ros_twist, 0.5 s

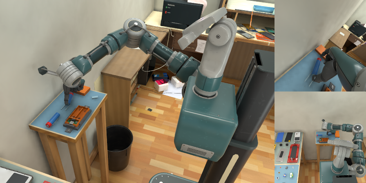R 604 -38 33, 21 5 -98, 28 -96 1, 52, tips 15 1 124, 15 92 126, 6 44 74, -10 40 66, -21 39 59. Base. Camera 112 597 661, 21 -76 -62, -95 -31 5

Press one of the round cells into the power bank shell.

twist: {linear: {x: -0.001, y: -0.001, z: -0.017}, angular: {x: 0.00, y: 0.00, z: 0.00}}
gripper: {position: 0.052}
thumb: {thumb_x: 0.000, thumb_y: 0.000, thumb_z: 0.000}
index: {index_x: 0.000, index_y: 0.000, index_z: 0.000}
middle: {middle_x: 0.000, middle_y: 0.000, middle_z: 0.000}
ring: {ring_x: 0.000, ring_y: 0.000, ring_z: 0.000}
little: {little_x: 0.000, little_y: 0.000, little_z: 0.000}
cmd_vel: {linear: {x: 0.000, y: 0.000}, angular: {z: 0.000}}
